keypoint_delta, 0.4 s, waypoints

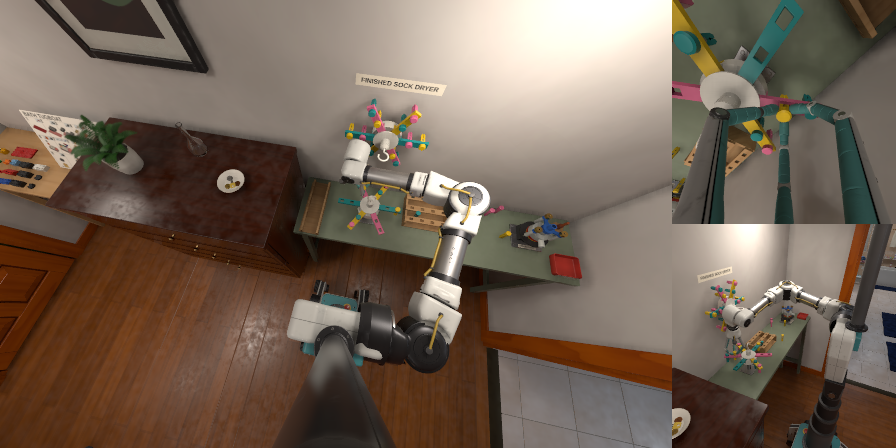R 125 911 531, 19 98 11, 1 -12 99, 17, tips 0 -15 199, 13 8 199, -13 8 199. Base. Camera 1853, 0 93 36, 100 0 0

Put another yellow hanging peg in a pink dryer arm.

R500514500500498514500502486t500519494i476484488m524487490 B500500500
